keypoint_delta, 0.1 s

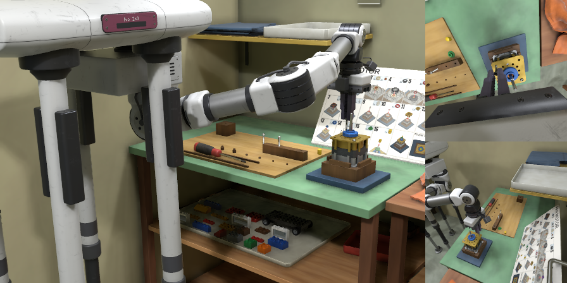R 373 351 1506, 0 100 1, 70 1 -72, 8. Base. Camera 1309, -1 27 96, 100 2 0

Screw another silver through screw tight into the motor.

R500506500506500494494500506 B500500500
